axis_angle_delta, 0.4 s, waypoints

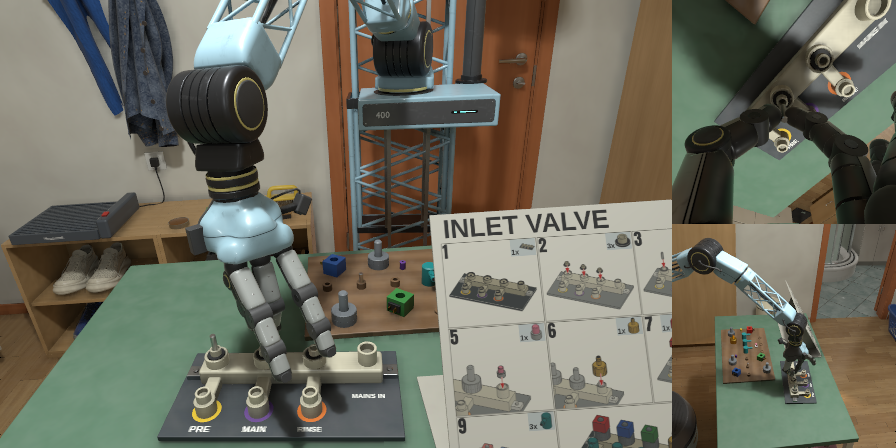R 864 -226 102, 5 5 -100, 74 67 7, 2, tips 0 -15 176, 30 110 168, 0 10 178, -30 110 168. Base. Camera 1335 -63 458, -90 -10 -42, -9 99 -6

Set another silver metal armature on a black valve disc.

position: 0.1 0.1 -1.5; gripper: 0.0; thumb: 0.0 0.3 -0.1; index: 0.0 0.0 0.0; middle: 0.0 -0.4 -0.2; ring: 0.0 0.0 0.0
